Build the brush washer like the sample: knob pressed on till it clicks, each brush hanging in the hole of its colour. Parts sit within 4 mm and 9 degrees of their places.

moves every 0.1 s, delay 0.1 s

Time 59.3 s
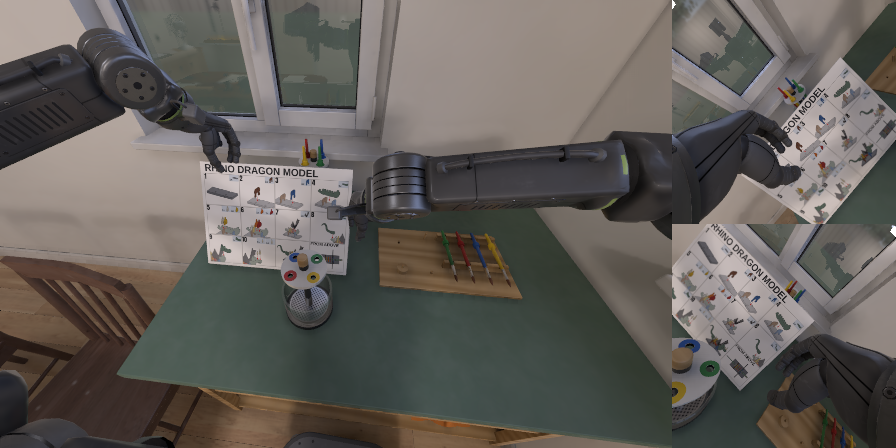C544 R514587336492600504497496600026t513520604i520559606m506559605r492534556l482533550e592531286 L444562359500600500469500405023t513479604i520442605m505443605r492466556l482467550e386535283

R555507515501523504500e522499483 L524488503496503493500t500499500i500501500m500501500r500501500l501500500
R554508514501524504500 L531485504495504491500t500497500i500502500m500502500r500500499l500500499
R554509514501524504500 L537483505494505489500r500500498l500499499
R554509514501523504500e519509486 L540482505493506488500t500501500i500499500m500500501r500500501l500500501
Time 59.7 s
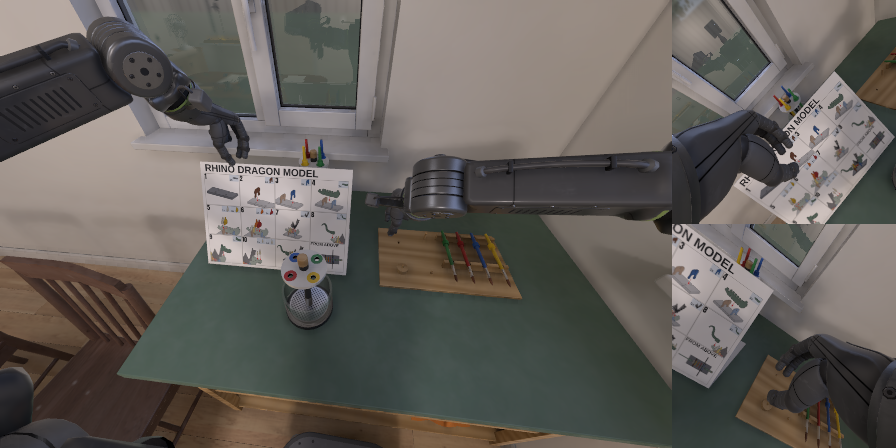C544 R533589341488599508525496597026t513520604i520559606m506559605r492534556l482533550e600532280 L452558360508600495465498406017t513475604i520445605m505445605r492466555l482467549e390532288

R554511514501523503500e514501487 L542483505493506487500i500500501
R554511514501523503500e512500488 L543484505493506487500m500499500
R553512513501523503500e511504490 L543486504493506487500i500501500
R553513513501523504500e512509491 L543487504493506488500
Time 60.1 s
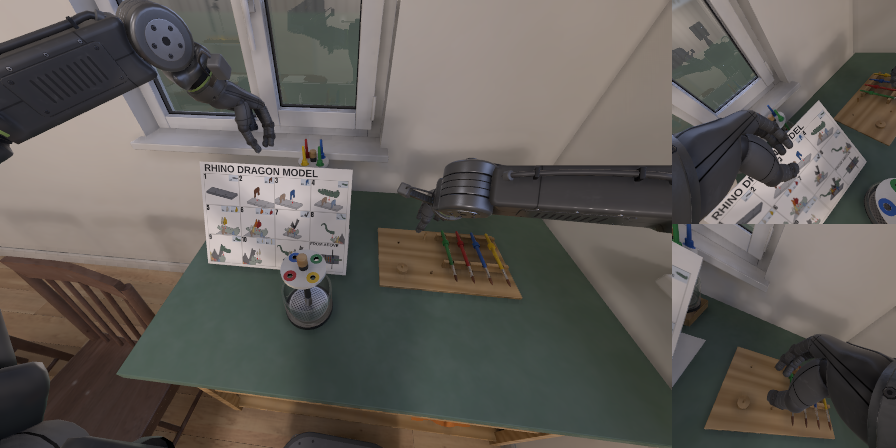C544 R551593347486598512551497586026t513520604i520559606m506559605r492534556l482533550e605533275 L467553362522596485458495410019t513476604i520445606m505445605r492466556l482467550e398530295

R552515513501524504500 L544489504493506488500
R552516513501524504500 L545490504494506488500
R552516513501523504500 L544492504493505487500
R551517512501523504500 L544492504493505487500
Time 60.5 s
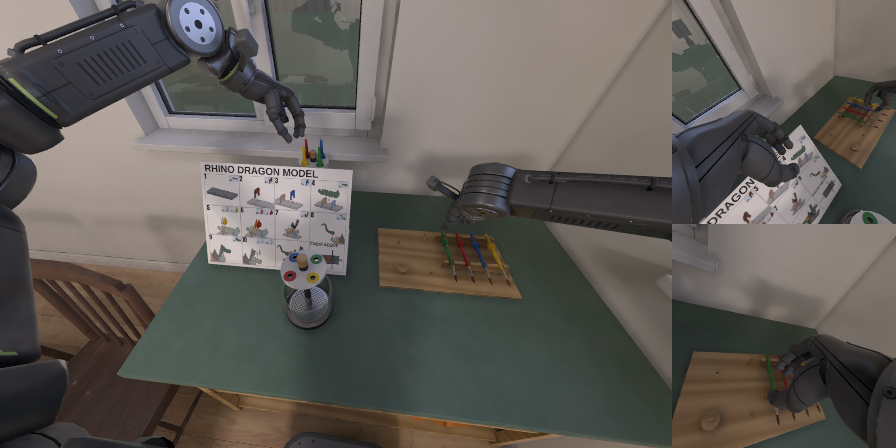C544 R569599351485597517573500568026t513520604i520559606m506559605r492534556l482533550e609538273 L482549363533591475450494413019t513476604i520445605m505445605r492466556l482467550e407530302

R551518512501523504500e503512500 L544493504493505487500
R550520512501523503500e500511503 L545494503493506487500
R549521511501523503500e499511504 L545495503493506487500
R549523511501523503500 L545496503493506487500
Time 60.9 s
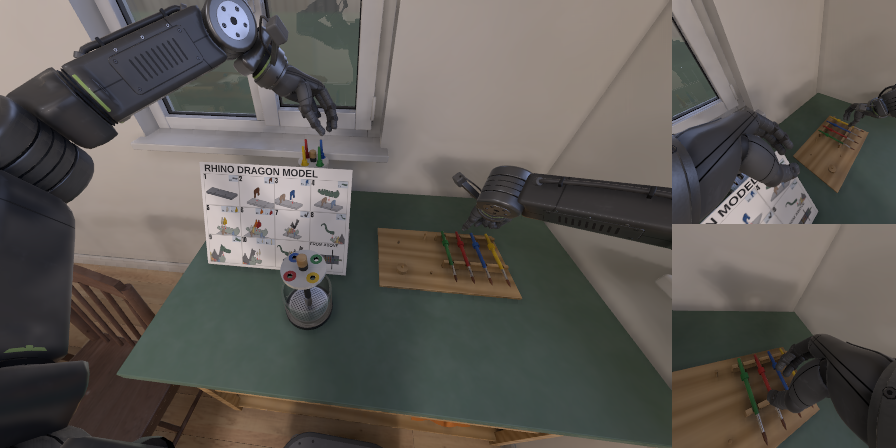C544 R585604356485597521587503549026t513520604i520559606m506559605r492534556l482533550e610541272 L496547364543583465445494417019t513476604i520445605m505445605r492466556l482467550e415532307

R548524511501524504500 L545497503494505487500
R547525511501524504500 L545499502493505487500e536512514
R546526510501523504500 L545499502493505488500e539512512
R544528510502523503500 L544499501493506488500e542512511
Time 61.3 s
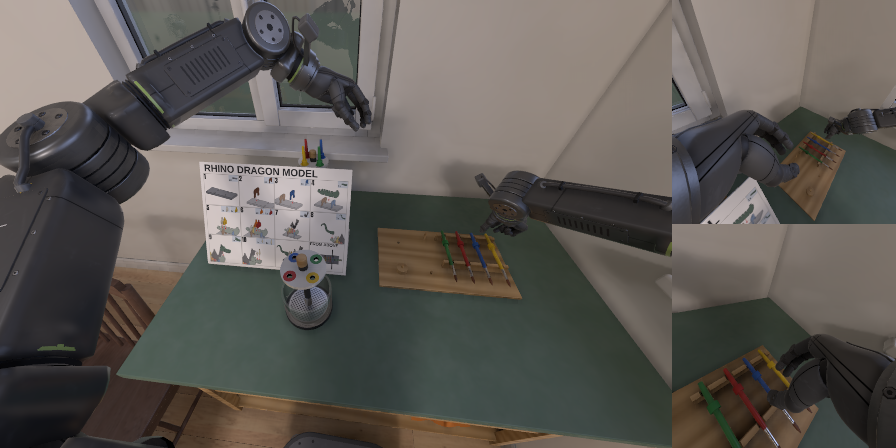C544 R604614360487596526598508520026t513520604i520559606m506559605r492534556l482533550e609548275 L514545365553571454438496422019t513476604i520445605m505445605r492466556l482467550e430536314

R542528509502522503500 L541501501494505488500e541513510
R536527508501520503500 L537501500495505489500
R526522505501514502500 L530502500496503491500
R515517503501509501500 L522501499496503493500
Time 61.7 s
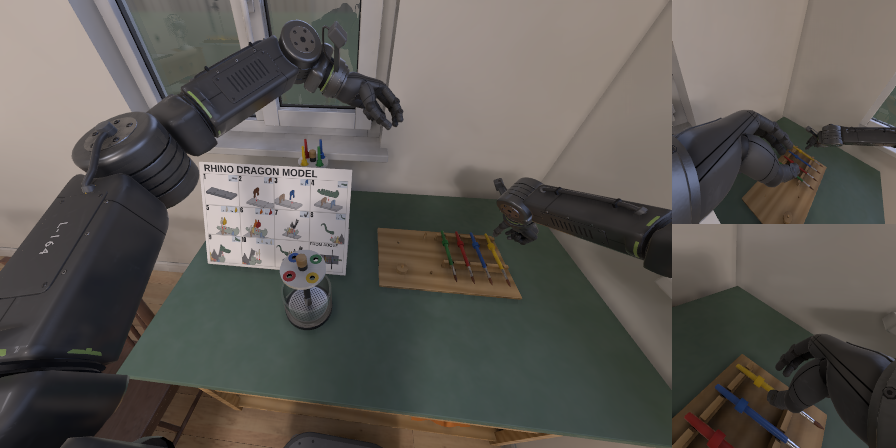C544 R617623363490595530599512497026t513520604i520559606m506559605r492534556l482533550e606553279 L527545365558561446433499426019t513476604i520445605m505445605r492466556l482467550e440539316

R507510500 L512500498
hold
hold
R498499499
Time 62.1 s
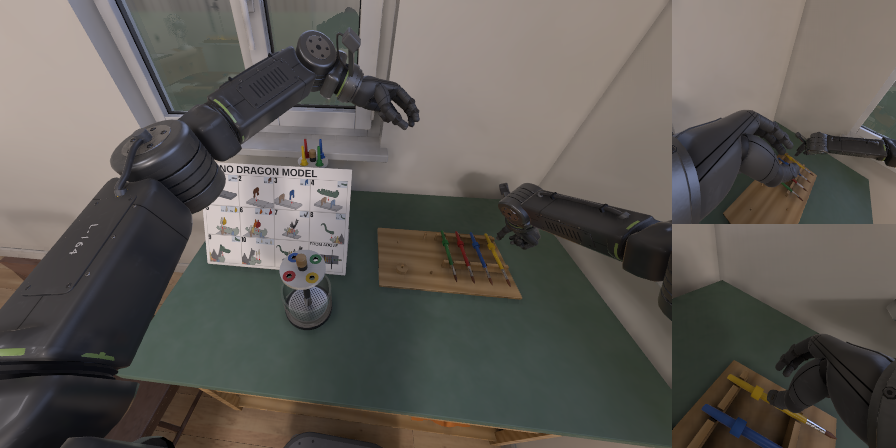C544 R621627364491595531599513489026t513520604i520559606m506559605r492534556l482533550e603557281 L533545365560556442431500428019t513476604i520445605m505445605r492466556l482467550e446541316

hold
hold
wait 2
R498498499 L497499498
hold
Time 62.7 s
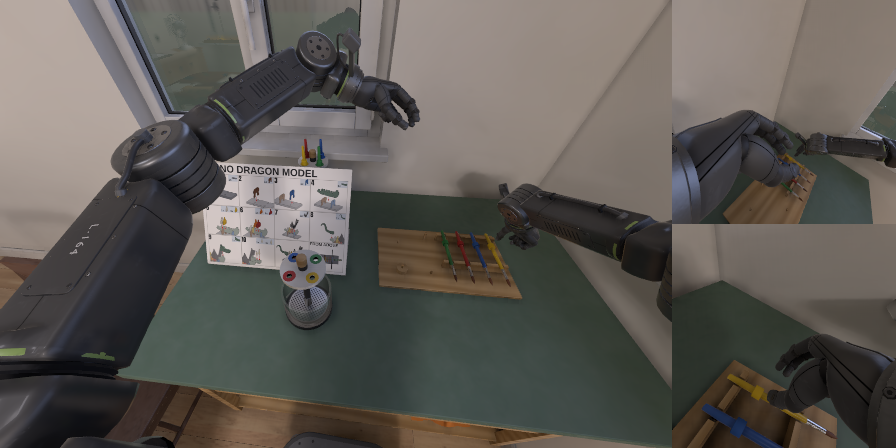C544 R621628364491595531599513489026t513520604i520559606m506559605r492534556l482533550e603557281 L533545365560556443431500428019t513476604i520445605m505445605r492466556l482467550e446541316

hold
hold
L498500499
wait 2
R497507503 L498499498
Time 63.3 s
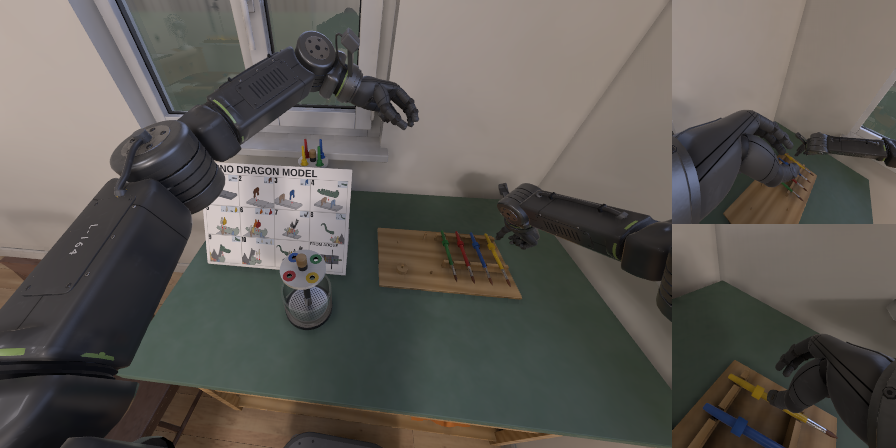C544 R621627364491595531599513489026t513520604i520559606m506559605r492534556l482533550e603557281 L533545366560556443431500428019t513476604i520445605m505445605r492466556l482467550e446542316

R496516507
R494524510500501500500
R494526510
R494525507
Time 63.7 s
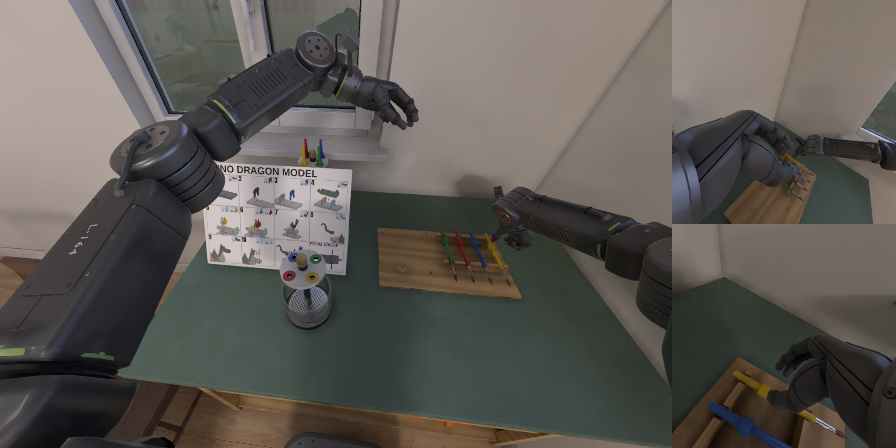C544 R620633367491595531599513489026t513520604i520559606m506559605r492534556l482533550e598563285 L533545366560556443431500428019t513476604i520445605m505445605r492466556l482467550e446541316

R495521503t500502500i500496500m500498500
R497513499t500504500i500494500m500495500
R499505498500499500500t500504500i500494500
R499501498t500504500i500494500m500495500
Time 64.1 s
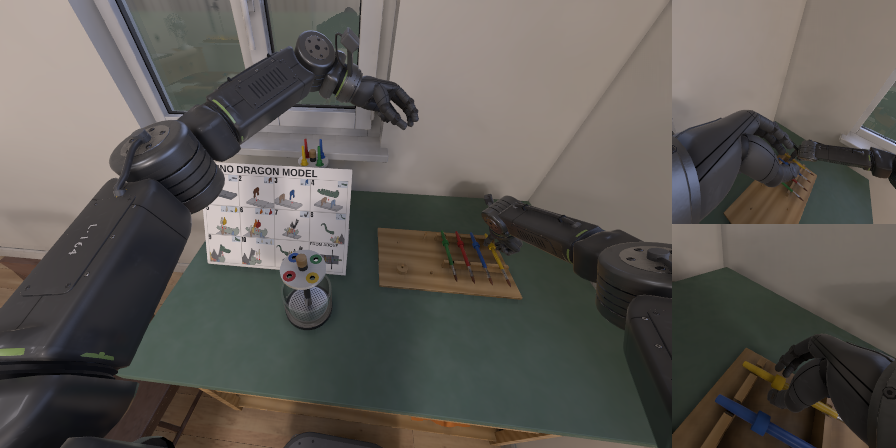C544 R619640369491595531598513488020t513522604i520555606m506556605r492534556l482533550e595567287 L533545366560556443431500428019t513476604i520445605m505445605r492466556l482467550e446541316

Rt500504500i500494500m500495500
Rt500501500i500493499m500495500
Ri499497499m500499500
Rt500505499i499496499m499499499r500500499l501500499
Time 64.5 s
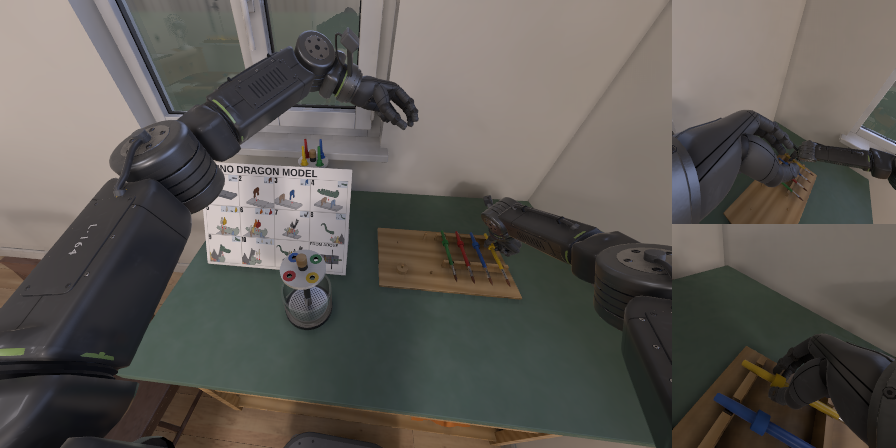C544 R619640369491595531599513489015t513524605i521551606m506551606r492534556l482533550e595567287 L533545366560556443431500428019t513476604i520445605m505445605r492466556l482467550e446541316

R498497499t501507499r499500497l501500498
R498487499t501507498i499496499m500498499
R497476498i499495498m500497499l500500498
R489466495503496500500r500500498l500500498
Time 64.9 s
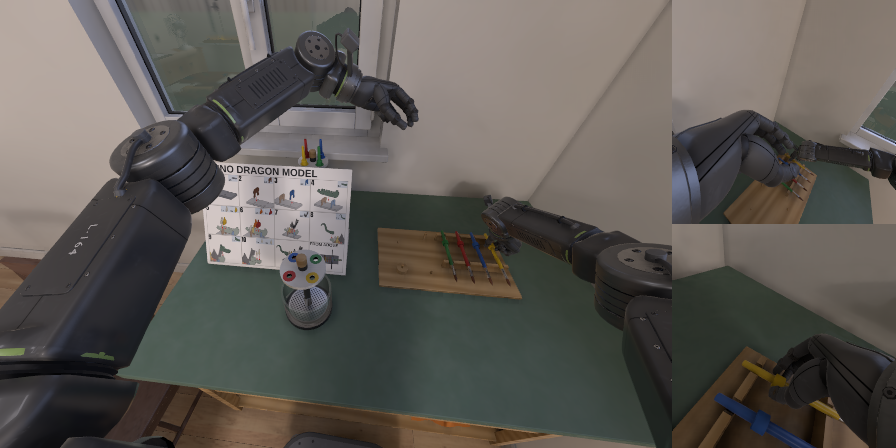C544 R619638369491595531599513489014t513525604i521551606m505552605r491534553l482533548e596565286 L533545366560556443431500428019t513476604i520445605m505445605r492466556l482467550e446541316

R480460492506492500500r500500498e525470482
R469457488509488501500e530467476
R462455485511485502500
R457455483512483502500t500506499i499496499r500501499l500501499
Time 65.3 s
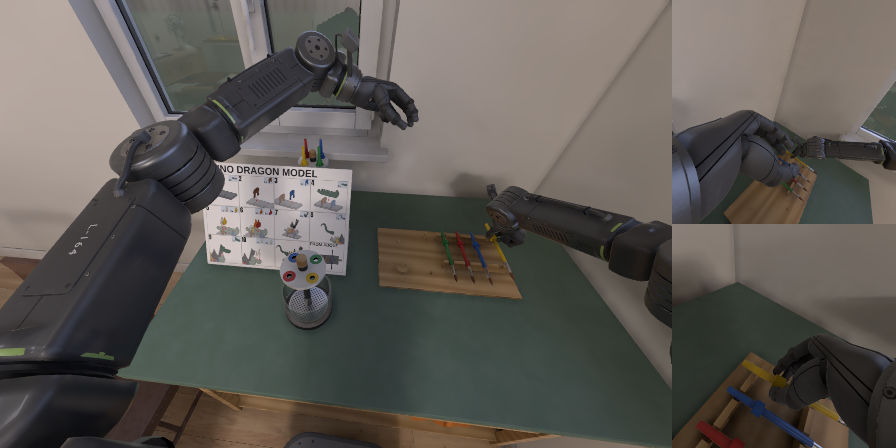C544 R612625367488592537599513500014t513524604i521550606m505551605r491534551l482533547e606554278 L533545365560556443431500428019t513476604i520445605m505445605r492466556l482467550e446542316

R456455482513482503500
R454456482513482503500
R454457481513482503500e517485474
R453458481512482502500
